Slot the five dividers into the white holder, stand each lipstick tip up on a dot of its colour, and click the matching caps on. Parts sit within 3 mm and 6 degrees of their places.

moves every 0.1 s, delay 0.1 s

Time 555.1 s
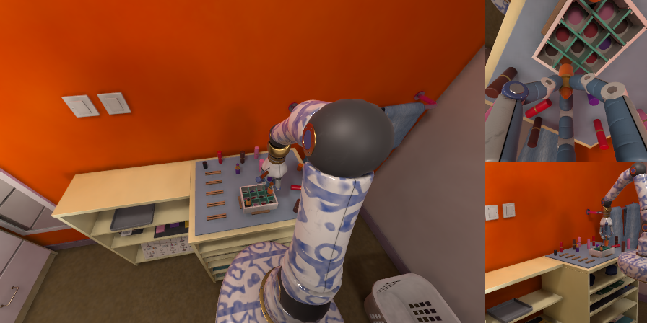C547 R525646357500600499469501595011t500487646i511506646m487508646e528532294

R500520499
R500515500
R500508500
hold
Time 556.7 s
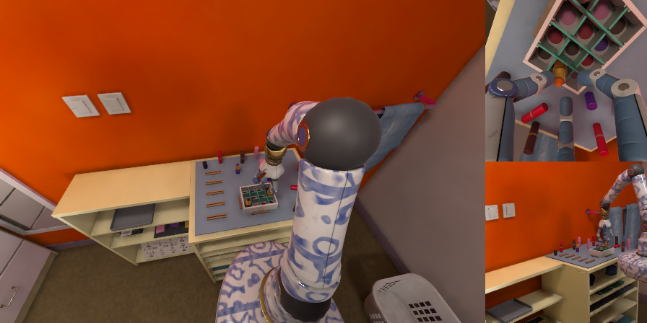C546 R522648360500600499473501596034t500475646i522512647m478513646e527533298

R468490535500514500500
R466495537500514500500
R466498537501514500500
R466500537501515500500
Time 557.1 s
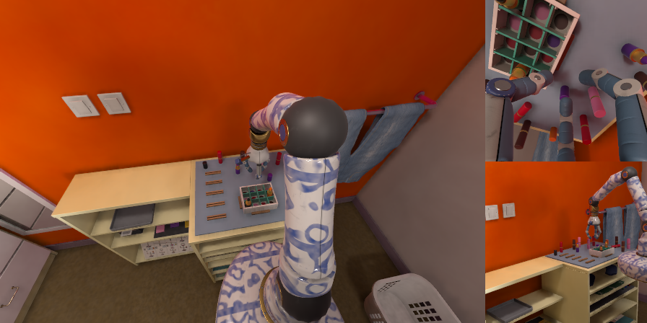C547 R508644374500600498492502600037t500474646i523513647m477513646e523537306

R466501537501515500500
R468504535501514501500
R471506531501512501500
R479508523501509501500
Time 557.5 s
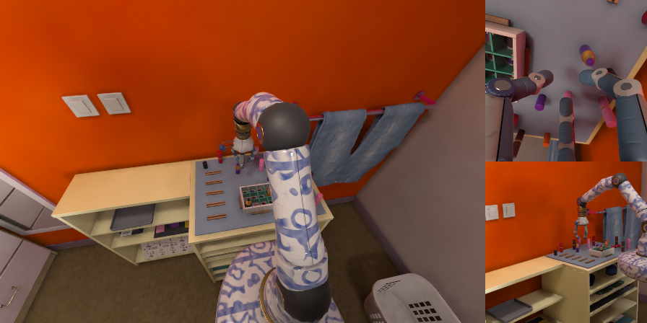C547 R494645389500600498513502599037t500474646i523513647m477513646e515546317

R486509516501506500500
R494506507501503500500
R498502502
R500500500
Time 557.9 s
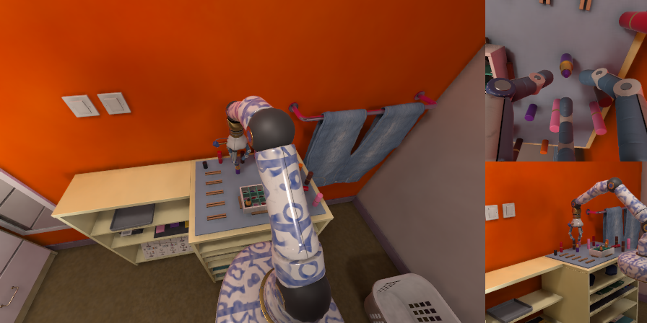C547 R489648395500600499521501598037t500474646i523513647m477513646e511552324

hold
R500501500t500502500i497498500m502499500
R500507500t500505500i495497500m504498500
R500515500
R500520500t500505500i495497500m504498500
